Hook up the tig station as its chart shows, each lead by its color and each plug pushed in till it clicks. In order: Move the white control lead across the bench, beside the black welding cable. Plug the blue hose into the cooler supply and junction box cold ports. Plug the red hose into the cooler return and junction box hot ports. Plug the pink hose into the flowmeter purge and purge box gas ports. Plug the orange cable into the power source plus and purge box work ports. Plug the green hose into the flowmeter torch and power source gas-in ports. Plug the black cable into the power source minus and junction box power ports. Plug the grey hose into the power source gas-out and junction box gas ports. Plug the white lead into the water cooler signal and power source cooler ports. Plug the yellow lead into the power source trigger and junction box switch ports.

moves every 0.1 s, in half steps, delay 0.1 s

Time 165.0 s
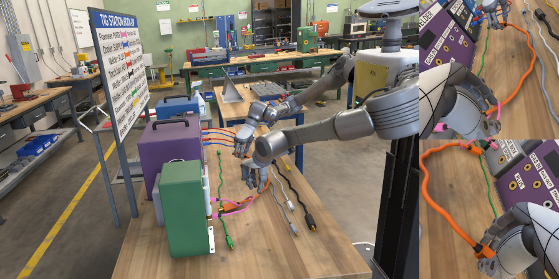C521 R527649578484598514433500426020t516532633i526568635m507569635r489547560e607615656 L530638482500600500545500411025t515470634i526428635m507428635r489457571e599552405

Rt496526490 L503500500
Rt496526490 L503506506499496501500
Rt496526490 L504512516496490504500
Rt496526490 L506520530494486508500
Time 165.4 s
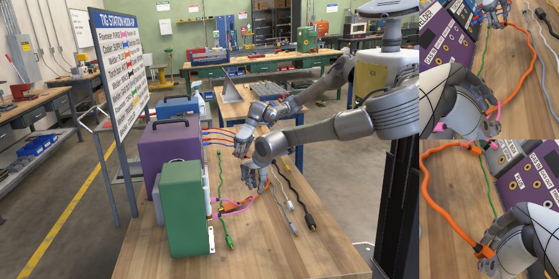C521 R527649578484598514433500426020t516532633i526568635m507569635r489547560e607615656 L530639483499600499546500411026t515470634i526428635m507428635r489457571e599553405

Rt496526490 L509528541493482512500
Rt496526490 L510534546491480514500
Rt496526490 L508534547491480514500e490576515
Rt496526490 L507534543493480512500
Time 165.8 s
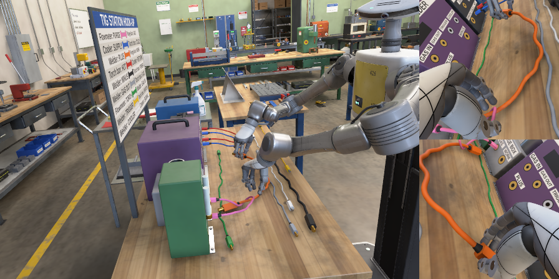C521 R527649578484598514433500426020t516532633i526568635m507569635r489547560e607615656 L531645490493600493557498418026t515470634i526428635m507428635r489457571e598563406

Rt496526490 L507532543493480512500
Rt496526490 L505530531494486511500
Rt496526490 L505528517497492508500t500498500i500501500m500501500
Rt496526490 L504526507498496504500t501495500i500505500m500505500
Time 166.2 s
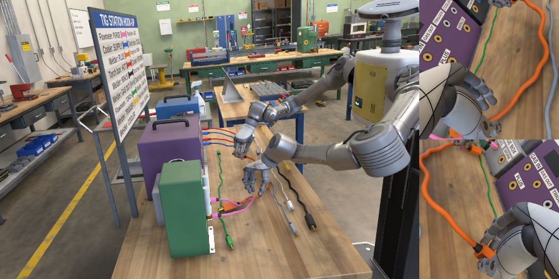C521 R527649578484598514433500426020t516532633i526568635m507569635r489547560e607615656 L531652498487598486568499426026t515470634i526428635m507428635r489457571e595578411

Rt496526490 L504522502t501494500i500505500
Rt496526490 L503514500t501495500i500505500m500505500
Rt496526490 L503506500t501495500i500505500m500505500
Rt496526490 Lt501496500i500505500m500505500
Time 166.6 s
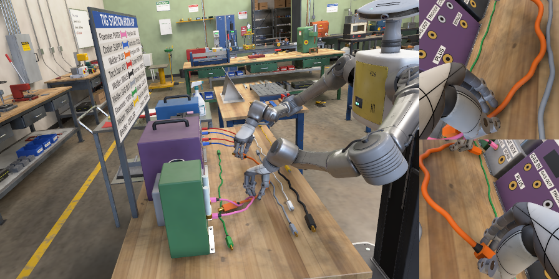C521 R527649578484598514433500426020t516532633i526568635m507569635r489547560e607615656 L532657499485598485569500428015t516465634i526434636m507433635r489457571e596583412

Rt496526490 Lt501496500i500506500m500505500
Rt496526490 Lt501496500i500506500m500505500
Rt496526490 Lt501495500i500507500m500505500
Rt496526490 Lt501493499i499508499m500506499
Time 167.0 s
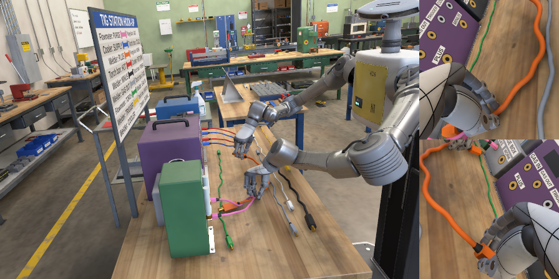C521 R527649578484598514433500426020t516532633i526568635m507569635r489547560e607615656 L532657499485598486569500428006t516462635i526439636m507439636r489457571e596583412

Rt496526490 Lt501497499i499509498m500507499
Rt496526490 Li499504499m500507499
Rt496526490 Lt501492498i499505499m500503499
Rt496526490 Lt503479494i497509497m499506496r500500498
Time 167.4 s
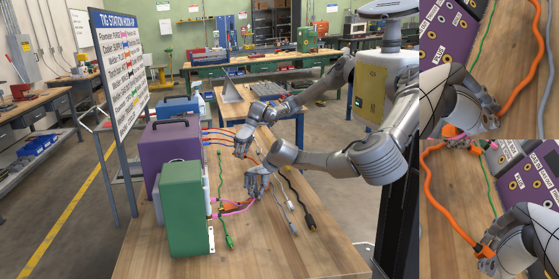C521 R527649578484598514433500426020t516532633i526568635m507569635r489547560e607615656 L532657499485598486569500428004t516464636i526444636m507445637r489457571e596583412

Rt496526490 Lt504469489i496514494m499511493r500500497
Rt496526490 Lt505464485i495517493m498514491r500500497
Rt496526490 Lt505465485i494518493r500500497
Rt496526490 Lt504465485r500500497
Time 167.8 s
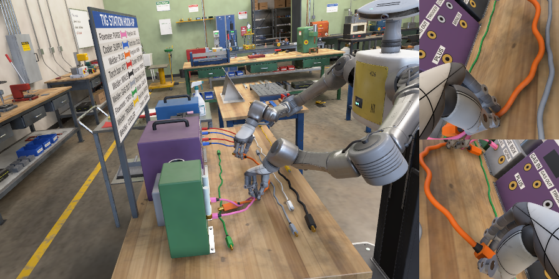C521 R527649578484598514433500426020t516532633i526568635m507569635r489547560e607615656 L532657499485598486569500428001t516462636i528444636m509445635r489457568e596583412

Rt496526490 Lt505464485m496514492r500500497
Rt496526490 Lt505464485m496513493r500500497
R502494496t496526490 L504500496501504499500t505464485r500499497
R502490490t496526490 L507498490503510497500t505464485r500499497
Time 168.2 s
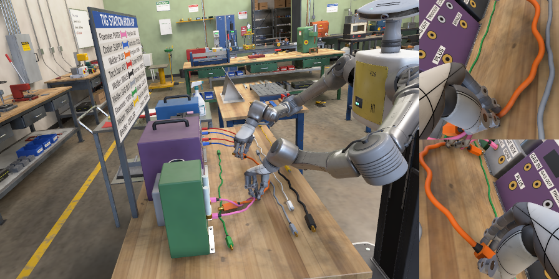C521 R527649578484598514433500426020t516532633i526568635m507569635r489547560e607615656 L532657499485598486569500428000t516462636i527446636m508447635r489456564e596583412

R503484483t496526490 L510494485503516494500t505464485
R505480479t496526490 L512492481504522493500t505463485m497512493r500499498
R505478479t496526490 L512488478506524492500t505463485
R504478477t496526490 L512488478506524492500t505463485r500498499
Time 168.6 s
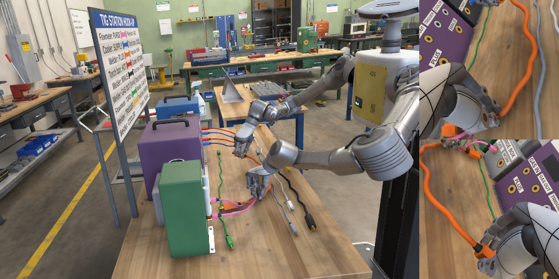C521 R527646575484598514433500426020t516532633i526568635m507569635r489547560e605615654 L533656497487599489561499420000t516462636i527446636m507447635r489455562e597578409

R502482482t496526490 L510490482504520493500t505465485
R503486489t496526490 L509492486504516496500t504466485i493518492m501504498
R503490494t496526490 L504494493503510497500t504467485
Rt496526490 L504496499t504467485
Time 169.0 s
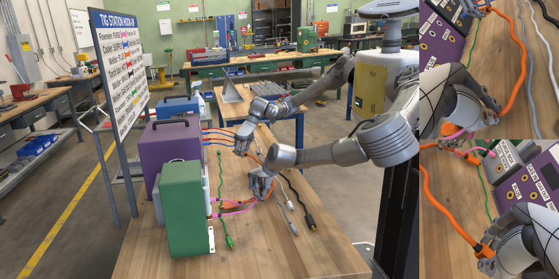C521 R528642571484598514433500426020t516532633i526568635m507569635r489547560e602614652 L536655493490599495547500412000t517459636i527444636m504455630r489453560e597567407

Rt496526490 Lt504467485
Rt496526490 L503498500t504467485
Rt496526490 Lt504467485
Rt496526490 Lt504467485
Rt496526490 Lt504467485
Rt496526490 Lt504467485
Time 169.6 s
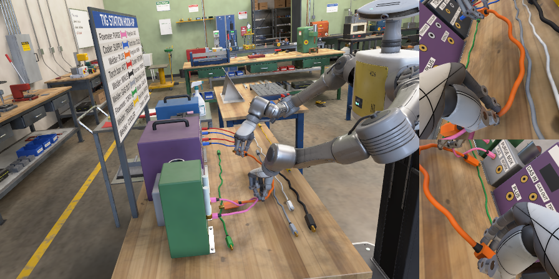C521 R528642571484598514433500426020t516532633i526568635m507569635r489547560e602614652 L536654492491599495547500412000t517459636i527444636m505455630r489453560e597567407

Rt496526490 Lt504467485
R501498501t497526490 Lt504467485
Rt497526490 Lt504467485
Rt497526490 Lt504467485
R503498500t497526490 L503498500500502500500t504467485
R504496493t497526490 L504498496500506500500t504467485
R505494485t497526490 L506498489500512497500t504467485
R506492475t497526490 L508498482500520497500t504467485e477440516
R507492469t497526490e489504488 L508496476502524496500t504467485e471420525
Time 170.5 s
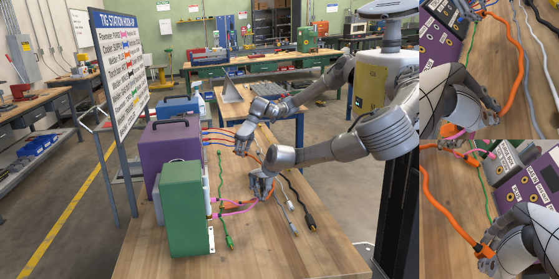C521 R528642568484598514432500426020t516532633i526568635m507569635r489547560e600615650 L536654491492600496541500409000t517459636i527444636m505455630r489453560e595560408

R507492466t497526490e482506473 L508494471500526494500t504467485e466414534
R507490463t497526490 L507494472499526496500t504467485
R508490462t497526490 L508496473499526496500t504467485
R508490462t497526490 L512496475499528496500t504467485
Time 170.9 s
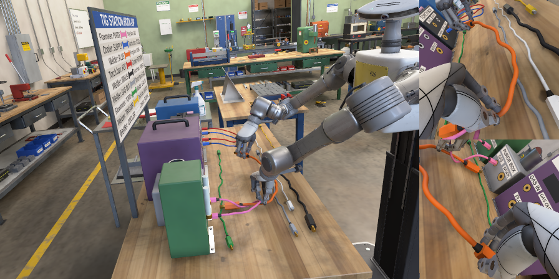C521 R529641562484598514432500426020t516533633i526568635m507569635r489547560e597616645 L537654485493600498525500403000t517459636i527444636m505456630r489453560e592548412

R507490461t497526490 L514494474500530494500t504467485
R508490462t497526490 L512494472500530494500t504467485
R508492462t497526490 L511496473500528494500t504467485
R507492463t497526490 L509496475500528494500t504467485
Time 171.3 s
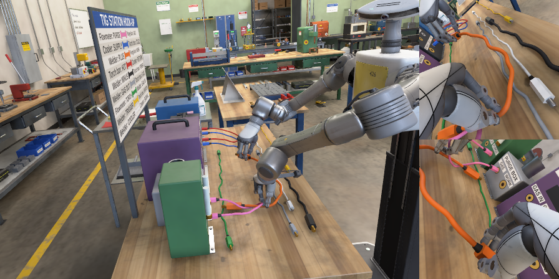C521 R530639552484598514433500426020t516532633i526568635m507569635r489547560e593618637 L539653479496600499502499400000t517459636i527444636m505456630r489453560e596555408

R508490465t497526490 L511496476500528494500t504467485
R508492471t497526490 L509498478500524494500t504467485
R506492478t497526490 L508498485500518494500t504467485
R503494486t497526490 L506498492499512496500t504467485e488506511
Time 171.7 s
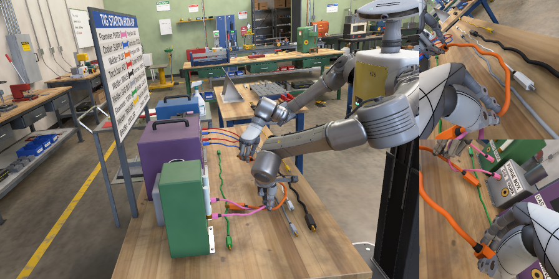C521 R531638545484598515432500426020t516532633i526568635m507569635r489547560e590618631 L540653474499600501484500401000t517459636i527444636m505456630r489453560e596559407

R503496494t497526490 L504498496t504467485e490502510
Rt497526490 Lt504467485e493500507
Rt497526490 Lt504467485
Rt497526490 Lt504467485
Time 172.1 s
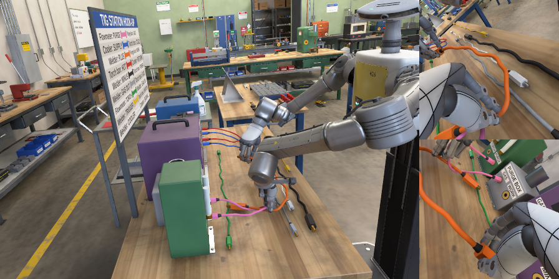C521 R531637543484598514433500426020t516532633i526568635m507569635r489547560e589618630 L541653473500600500481500402000t517459636i527444636m505456630r489453560e595558408

Rt497526490 Lt504467485
Rt497526490 Lt504467485
R503498500t497526490 L503498500t504467485
R506496497t497526490 L509496497t504467485
R509494495500502500500t497526490 L513496493t504467485
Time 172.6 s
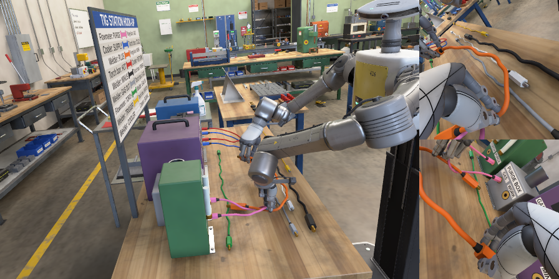C521 R531637543484598514433500426020t516532633i526568635m507569635r489547560e589618630 L541653472501600500481500402000t517459636i527444636m505456630r489453560e596558407

R513494491t497526490 L517496489499502499500t504467485
R516494488500504500500t497526490 L520494486t504467485
R515494486t497526490 L523494487501502499500t504467485
R513494488500504500500t497526490 L522494488500504497500t504467485
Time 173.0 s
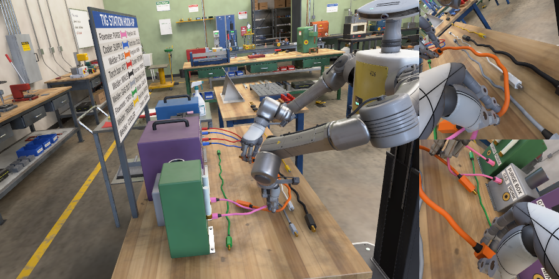C521 R533637541485598515431500428020t516532633i526568635m507569635r489547560e589619628 L543652470501600499480500402000t517459636i527444636m505456630r489453560e598557406

R513494488500504500500t497526490 L522494488t504467485
R513494488500504500500t497526490 L522494488t504467485
R515494486t497526490 L523496487t504467485
R516492485500502500500t497526490 L525496485500502497500t504467485
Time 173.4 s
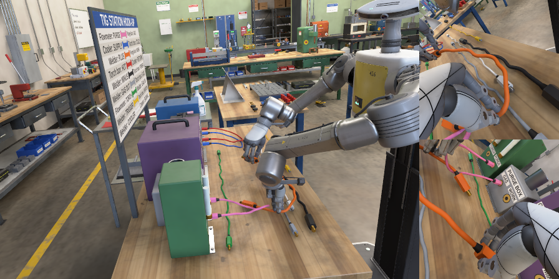C521 R536636538485598515429500430020t516532633i526568635m507569635r489547560e588620625 L547651467502600500479500402000t517459636i527444636m505456630r489453560e601556403

R516492488500504500500t497526490 L526496487t504467485
R514494489499504501500t497526490 L522494488500502497500t504467485
R510496490t497526490 L519494491499502499500t504467485
R507496496500502500500t497526490 L510496496499502499500t504467485
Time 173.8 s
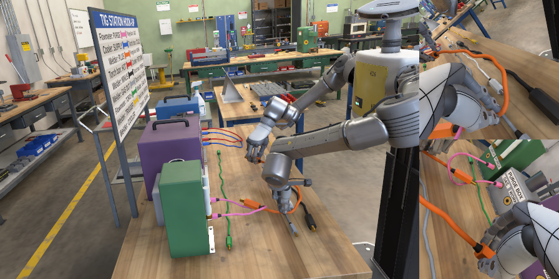C521 R539635534485598515427500432020t516532633i526568635m507569635r489547560e588621621 L552651464503600500478500402000t518454634i526448635m505456630r489453560e605555400

Rt497526490 L503498500t503473487
R501498501t497526490 L501498501t503473487
Rt497526490 Lt503473487
Rt497526490 Lt501491497i498503499m502494503r500501502
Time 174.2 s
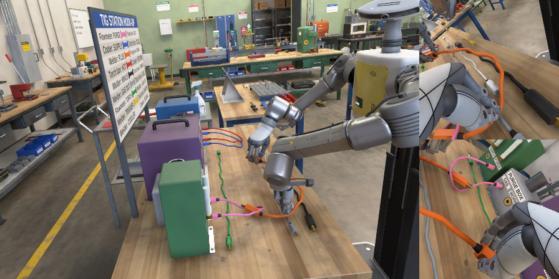C521 R539635534486598515426500432020t516532633i526568635m507569635r489547560e588621620 L553651463504600499477500403000t518453634i526448635m505456630r489453560e605555400

Rt497526490 Lt501491497r500501503
Rt497526490 Lt501489496i498504498r500501502
Rt497526490 L501496504t501494498i499504498m500497502r500499497
Rt497526490 Lt500499499i500502499m500496502r500499497
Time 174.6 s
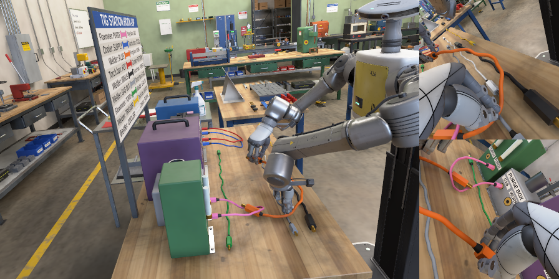C521 R539635534486598515426500432020t516532633i526568635m507569635r489547560e588621620 L553650463504600499477500403000t518452634i526444636m506451632r489454563e605555400

Rt497526490 Lt500501499i500502499m500495502r500501501
Rt497526490 L501498501t500500499r500502505
Rt497526490 Lt500499499
Rt497526490
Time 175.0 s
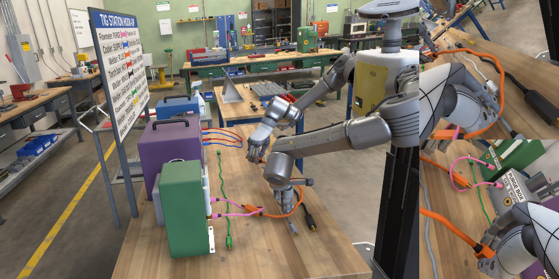C521 R539635534486598515426500432020t516532633i526568635m507569635r489547560e588621620 L553650463504600499477500403000t518453633i527444636m506450632r489455564e605555400

Rt497526490 L503490503t499503500i500498500m500491503r500500502
Rt497526490 L503480503t498514501i501487501m500481504r500501504e497488503
R504496504t497526490 L501464501t496523501i500485500m500478503r500501505e503478500
R505498509t497526490 L501454501499498501500t497520501i500481500m500481501r500501504e506478497
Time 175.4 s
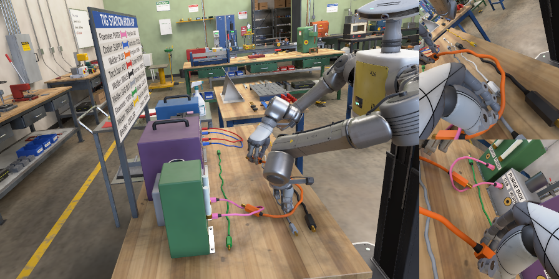C521 R539635534486598515426500432020t516532633i526568635m507569635r489547560e588621620 L553648463504600499477500403001t517458633i527440636m506441635r489456567e605553400

R508498520500504500500t497526490 L503452503500492503500i499488500m500489500e514476492
R512496533500506500500t497526491 L501458501500486506500i499494500r500500501e520472489
R518498546500506500500t497526491 L501466501498480507500t500501500
R521498554500506500500t497526490 L501472501500476508500
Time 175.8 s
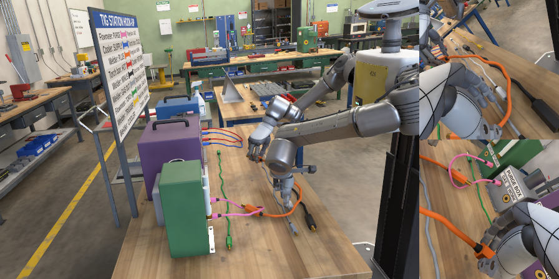C521 R541635539486598516425500434020t516532634i526568635m507569635r489547560e591622625 L552638463500600499485499401039t514477634i526422636m506422636r489457571e610546397

R521500557500508500500t497526490 L500474500500474508500t500499500m501500500
R521500557500508500500t497526490 L500476500498472510500i500501499
R521498557500508500500t497526490 L500476500498472510500
R521498557501508499500t497526490 L500474500500474511500
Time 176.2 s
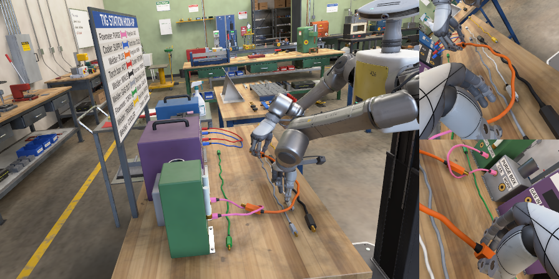C521 R545635551487598516421499439020t516532634i526568635m507569635r489547560e597623635 L552633463494600497505498400038t514477634i526422635m507422636r489457571e617540394

R521498557501508499500t497526490 L501476501498474510500
R521498557500508500500t497526490 L501474501498474510500
R521498557500508500500t497526490 L501476501498474510500
R521498557501508499500t497526490 L499476501500474511500
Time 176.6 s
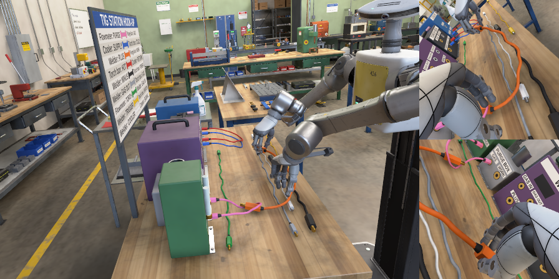C521 R550635563488598517418499443020t516532634i526568635m507569635r489547560e605624645 L551628462488599494525498403038t514477634i526423635m507422636r489457571e623536392

R521500554501508499500t497526490e531490545 L499476501500476511500e521492494
R520498550500508500500t497526490 L501478501498476510500
R516498540500506500500t497526490 L501482501500482508500
R510500529t497526490 L503488503500488506500
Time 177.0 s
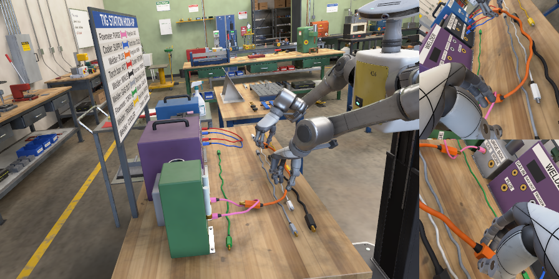C521 R554635574489598517414500448020t516532634i526568635m507569635r489547560e612622653 L550623462483598491542499409038t514477634i526423635m507422636r489457571e628536390

R507498516t497526490 L501492501500494503500
Rt497526490
R501498501t497526490
Rt497526490
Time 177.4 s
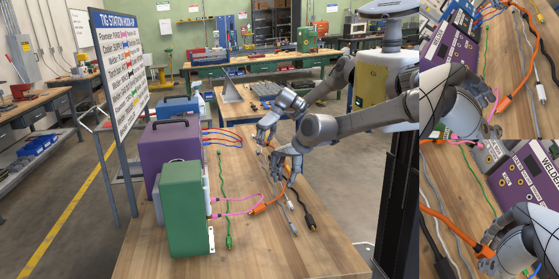C521 R555635577489598518414500449020t516532634i526568635m507569635r489547560e614621655 L550622462481598490546500411038t514477634i526423635m507422636r489457571e629536390

Rt497526490
Rt497526490
Rt497526490
Rt497526490 L503500500
Rt497526490
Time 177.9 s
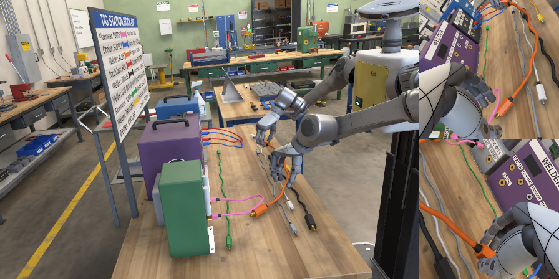C521 R555635577489598518414500449020t516532634i526568635m507569635r489547560e613621655 L550622462481598490546500411038t514477634i526423635m507422636r489457571e629537390

Rt497526490
Rt497526490
Rt497526490
R501500504500502500500t497526490 L501498504500498500500
R498500510500504500500t497526490 L501498510500494500500
R494500520500506500500t497526490 L498496518500488500500
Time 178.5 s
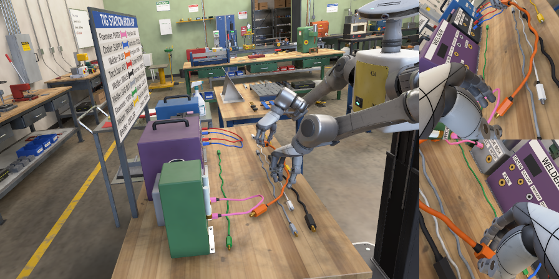C521 R555635577490598518414500450020t516532634i526568635m507569635r489547560e614621655 L550622462482598490547500412038t514477634i526423635m507422636r489457571e629537390

R488500534500508500500t497526490 L495496527500480500500
R483500546500510500500t497526490 L493494537500474500500
R480502555500514500500t497526490 L490492545499470501500
R477502560499516501500t497526490 L488492552499466501500
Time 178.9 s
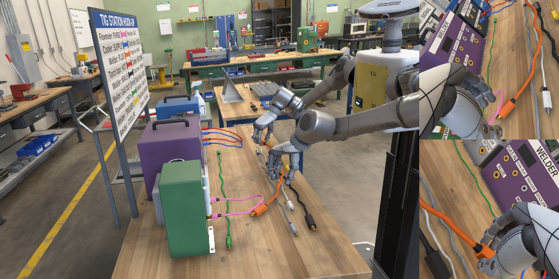C521 R552635584491598519411500455020t516532634i526568635m507569635r489547560e616620658 L549622467484598488558500419038t514477634i526423635m507422636r489457571e625541390

R474500563499516501500t497526490 L487492553501464501500
R475502561500516500500t497526490 L488492552501464501500
R475502561500516500500t497526490 L489490549500464503500e435526536
R475502561500516500500t497526490 L489490549499464501500e431522540
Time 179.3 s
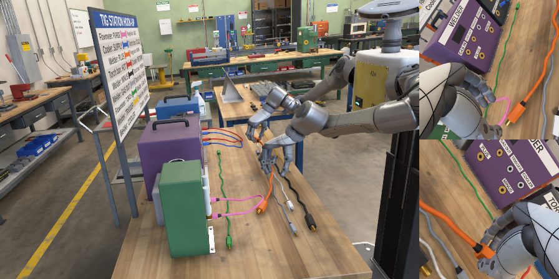C521 R547636597493598519406500466020t516532634i526568635m507569635r489547560e621617664 L546620478487598484577500437038t514477634i526423635m507422636r489457571e614548395

R477500563501516501500t497526490 L487490551499464501500e426520550
R477500560501516501500t497526490 L488492552500464500500e426516556
R477502560501516501500t497526490 L489494549500464500500e429516561
R477502557500514500500t497526490 L489492546499464501500e432512561
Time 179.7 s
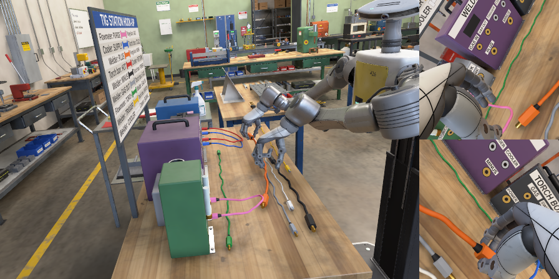C521 R540637612496598520402500479020t516532634i526568635m507569635r489547560e626614669 L543619490493598481593500464038t514477634i526423635m507422636r489457571e596553408

R480500552500512500500t497526490 L490492542499470501500e442510558
R485500542501510501500t497526490 L493494534499476501500e453502549
R491498528500508503500t497526490 L496496523500482500500e468500536
R495498515t497526490 L501496513500490500500e481502521
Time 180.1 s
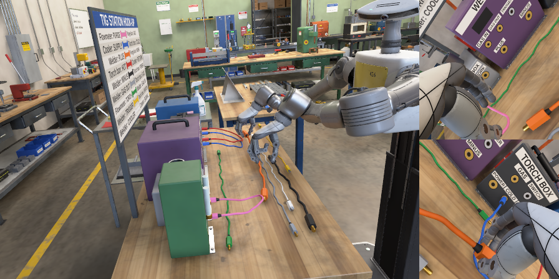C521 R536638623498598520401500487020t516532634i526568635m507569635r489547560e628611671 L541617498496598480599501484038t514477634i526423635m507422636r489457571e586554418

R500498503500502500500t497526490 L503498503e493504510
R501496499t497526491
Rt497526491
Rt497526490
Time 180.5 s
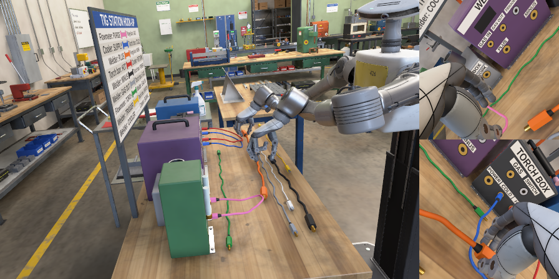C521 R535638624498598520401500489020t516532634i526568635m507569635r489547560e628612671 L541617500497598480599500487038t514477634i526423635m507422636r489457571e585554419

Rt497526490
Rt497526490
R503496497t497526490 L503500497
Rt497526490 L502500496
Rt497526490
Rt497526490
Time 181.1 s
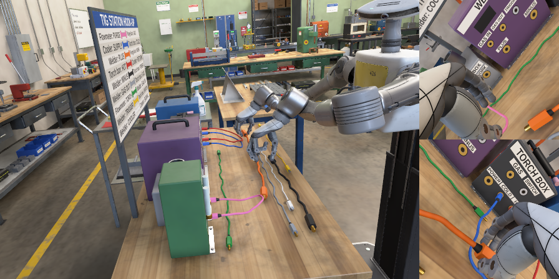C521 R535638624498598520401500489020t516532634i526568635m507569635r489547560e627612671 L540617499497598480599500487038t514477634i526423635m507422636r489457571e585554419

Rt497526490
Rt497526490
R502498496t497526490 L503506500
R502500493t497526490 L503520503
R502502490t497526490 L501538504
R502504487501500501500t497526490 L501554504500498500500
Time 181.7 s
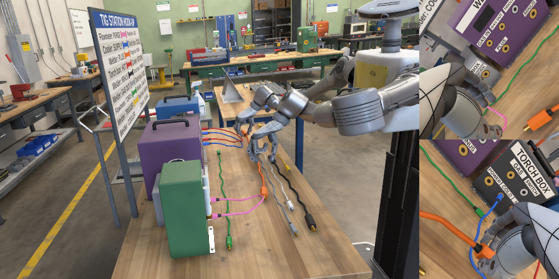C521 R535638623498598520401500489020t516532634i526568635m507569635r489547560e627612670 L540620500497598480599500487038t514477634i526423635m507422636r489457571e585558420

R502504487t497526490 L503562506
R503504486t497526490 L501562507500500500500
R502504487t498526490 L503552506e494534514
Rt498526490 L503534503
